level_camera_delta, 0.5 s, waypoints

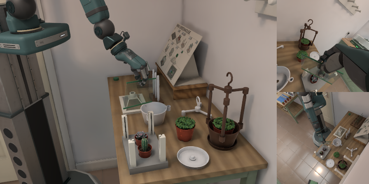R -6 369 856, 17 97 17, 71 0 -71, 0, tips 15 39 123, 24 53 125, 6 53 125. Base. Camera 652, -2 43 90, 100 5 0

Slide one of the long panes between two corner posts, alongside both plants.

R488522478499503501500t501509497i499495498m500495497 B501500500
